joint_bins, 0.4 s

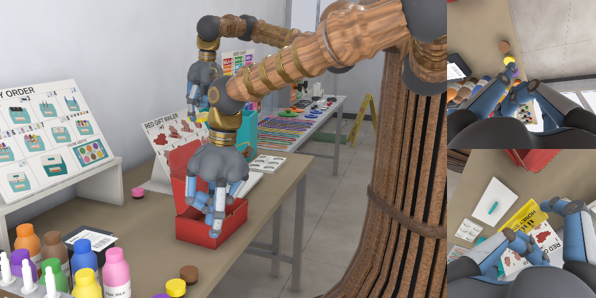R joints 62 101 -83 127 97 -91 102, 558 -269 1087, 8 -7 -99, 80 -60 10, 0, tips 0 35 115, 64 0 180, 0 -7 139, -66 0 180. L joints 59 108 -108 120 91 -61 56, 616 295 959, 12 0 -99, -99 5 -12, 0, tips 0 -35 114, 30 0 190, 0 8 139, -47 0 179. Torso joints 301. Base. Camera 744 1130 1377, -17 -94 -29, -98 18 0

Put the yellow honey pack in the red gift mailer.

84 133 122 124 130 130 172 0 128 128 128 128 128 128 128 128 128 128 128 128 128 128 128 128 128 128 128 0 128 128 128 128 128 128 128 128 128 128 128 128 127 128 128 128
